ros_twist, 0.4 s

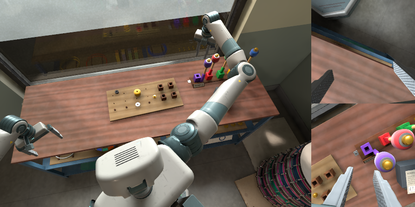R 425 -789 302, 0 -1 -100, -92 -38 1, 44. L 570 234 253, 0 0 -100, 0 100 0, 128. Base. Camera -17 -4 1176, 37 -32 -87, -67 -74 -1

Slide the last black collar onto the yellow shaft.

right_twist: {linear: {x: 0.112, y: 0.206, z: -0.035}, angular: {x: 0.00, y: 0.00, z: 0.64}}
right_gripper: {position: 0.044}
left_twist: {linear: {x: 0.000, y: 0.000, z: 0.000}, angular: {x: 0.00, y: 0.00, z: 0.00}}
left_gripper: {position: 0.128}
cmd_vel: {linear: {x: 0.000, y: 0.000}, angular: {z: 0.000}}
